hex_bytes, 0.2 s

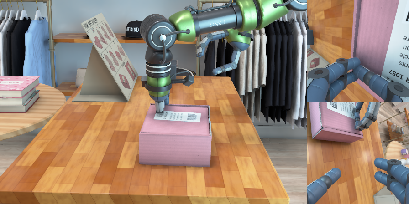R 162 244 1320, -73 59 -33, -66 -74 12, 50, tips 0 -35 145, 12 33 147, -12 33 147. L 23 332 1187, 8 66 74, -7 75 -66, 0, tips 0 2 143, 12 -5 146, -12 -5 147. Base. Camera 422, 0 27 96, 100 0 0

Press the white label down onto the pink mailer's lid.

7FE80380680080080099E8008008008008008008008008006B57FC7FF800800800FFF800800800800800800800800800800800800
